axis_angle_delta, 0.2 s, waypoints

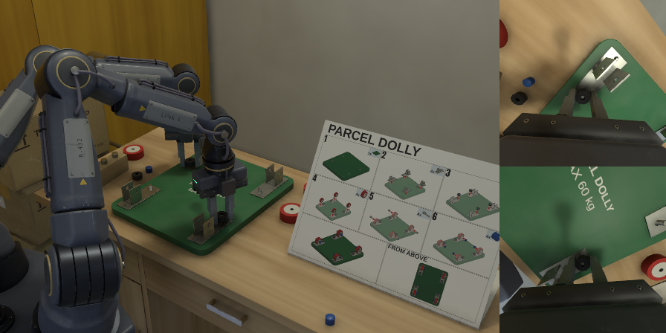R 435 -203 792, 0 0 -100, 90 -43 0, 27. L 582 18 791, 0 0 -100, 57 -82 0, 27. Base. Camera -411 -912 1550, 70 52 -50, 59 -81 -2

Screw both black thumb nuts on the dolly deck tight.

right position: -0.1 0.0 0.0; rotation: 0.00 0.01 -1.00 4.5; gripper: 2.2
left position: 0.0 -0.1 0.1; rotation: 0.00 -0.03 -1.00 4.5; gripper: 2.1
base: 0.0 0.0 0.0
